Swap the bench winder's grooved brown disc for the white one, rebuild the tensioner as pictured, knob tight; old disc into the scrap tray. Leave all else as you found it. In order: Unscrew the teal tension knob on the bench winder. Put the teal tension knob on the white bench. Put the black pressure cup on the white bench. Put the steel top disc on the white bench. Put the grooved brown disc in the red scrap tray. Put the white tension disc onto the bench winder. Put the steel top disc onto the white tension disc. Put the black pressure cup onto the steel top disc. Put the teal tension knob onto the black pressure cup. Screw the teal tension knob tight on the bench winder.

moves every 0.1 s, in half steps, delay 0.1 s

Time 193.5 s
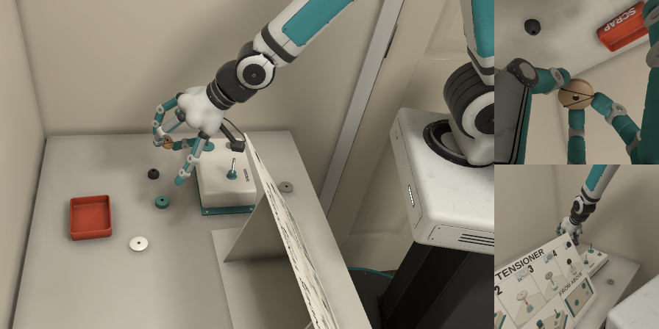C541 R475652435437578503423438485031t500476646i589471645m513519646r486519647l401467640e583526431

R441496468462544490500
R444496464466542475500
R446494462470544464500
R448494461472546462500
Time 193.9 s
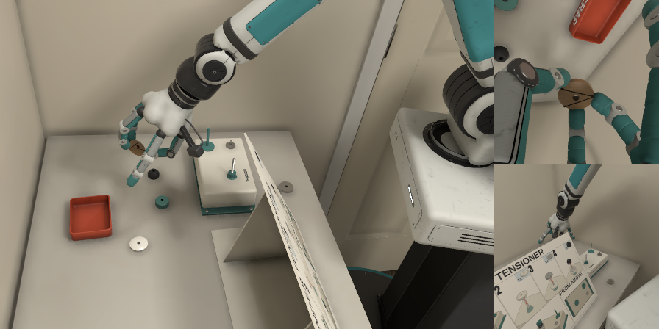C541 R462652427448586500418450528031t500476646i589471645m513519646r486519647l401467640e573531429

R450496463476544463500
R452496463482544464500
R453498467487544466500
R457500470491540469500
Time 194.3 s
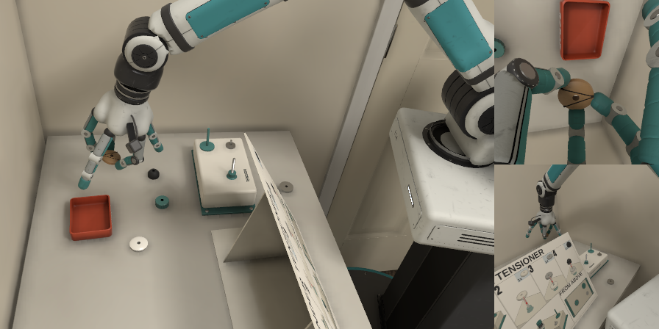C541 R451652419475597499424481562031t500476646i589471645m513519646r486519647l401467640e560542426

R464502473494536473500
R468516476496532476500
R475556482499526480500
R482584487500518486500
